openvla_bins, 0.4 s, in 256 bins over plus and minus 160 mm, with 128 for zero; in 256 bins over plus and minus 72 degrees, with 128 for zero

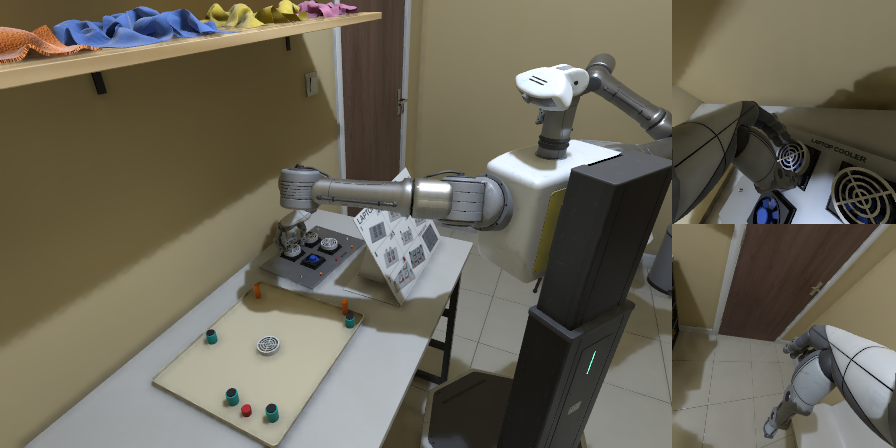R 802 -367 1505, 5 87 49, -46 -42 79, 104, tips 9 -10 133, 25 112 135, 7 113 135, -11 113 131. L -154 73 1439, 4 88 48, 94 -20 29, 50, tips 13 -17 134, 26 -84 136, 7 -83 136, -11 -44 72. Base. Camera 819, -5 -87 -49

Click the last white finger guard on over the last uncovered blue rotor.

129 128 126 128 128 128 255 128 128 128 128 128 128 128 128 128 128 128 128 124 148 74 128 132 131 175 127 131 128 127 125 128 127 124 127 128 128 128 128 128 128
